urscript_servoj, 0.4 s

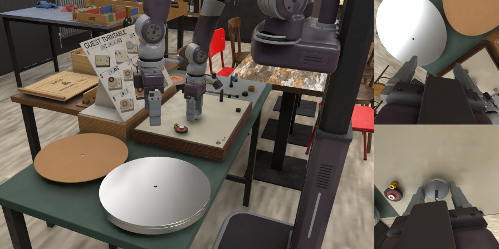R joints -48 50 50 60 1 19 47, 326 107 73, 0 0 -100, 0 -100 0, 65. L joints 41 40 15 109 1 16 -7, 332 425 212, 0 -1 -100, 57 -82 1, 94. Torso joints 888. Base. Camera -60 1172 608, 32 -83 -46, -93 -37 2
servoj([-0.8343, 0.8792, 0.8802, 1.0406, 0.0129, 0.3369, 0.8216]) # right
rq_move(79) # right
servoj([0.7168, 0.6926, 0.2698, 1.9026, 0.0216, 0.2776, -0.1258]) # left
rq_move(0) # left
set_torso([0.888])
set_base([0.000, 0.000, 0.0000])

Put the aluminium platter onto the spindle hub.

servoj([-0.8339, 0.8604, 0.8830, 1.0539, 0.0127, 0.3398, 0.8213]) # right
rq_move(65) # right
servoj([0.7061, 0.6942, 0.2733, 1.9028, 0.0559, 0.2748, -0.1613]) # left
set_base([0.000, 0.000, 0.0003])
